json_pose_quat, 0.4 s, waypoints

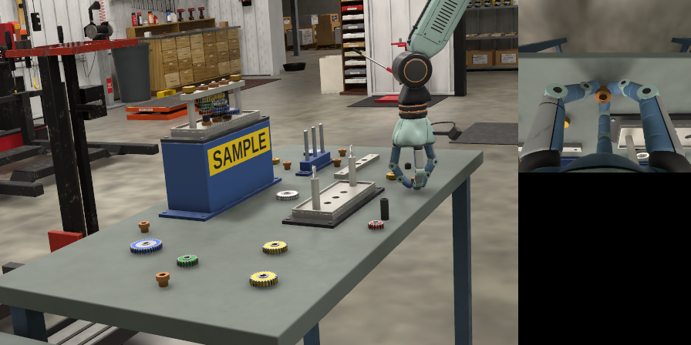R 438 96 17, 0 0 -100, 73 68 0, 12, tips 0 -16 143, 11 6 142, -11 6 141. Base. Camera 397 1664 438, 23 -94 -23, -97 -22 -8
{"arm": {"position": [0.438, 0.096, 0.017], "rotation": [0.001, -0.398, -0.917, -0.001], "gripper": 0.012, "thumb": [0.000, -0.016, 0.143], "index": [0.011, 0.006, 0.142], "middle": [-0.011, 0.006, 0.141]}, "base": [0.000, 0.000, 0.000]}

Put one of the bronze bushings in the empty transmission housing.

{"arm": {"position": [0.438, 0.095, 0.022], "rotation": [0.001, -0.398, -0.917, -0.002], "gripper": 0.000, "thumb": [0.000, -0.009, 0.141], "index": [0.003, 0.001, 0.139], "middle": [-0.003, 0.002, 0.139]}}
